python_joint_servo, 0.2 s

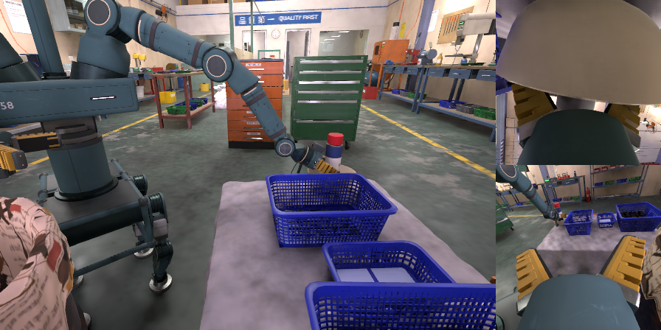R joints 37 69 7 128 93 61 -29, 400 -57 284, 44 89 -7, 90 -44 1, 87. L joints 46 91 -21 43 7 -31 5, 548 715 82, 58 68 -45, -77 64 -2, 87. Torso joints 41. Camera 1016 -16 434, -74 56 -38, 61 80 -1
right.servo_j([0.649, 1.206, 0.126, 2.240, 1.623, 1.063, -0.507])
right.gripper.move(0.087)
left.servo_j([0.802, 1.585, -0.374, 0.759, 0.123, -0.542, 0.087])
left.gripper.move(0.087)
torso.move(0.041)

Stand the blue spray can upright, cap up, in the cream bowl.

left.servo_j([0.781, 1.535, -0.372, 0.866, 0.116, -0.595, 0.096])
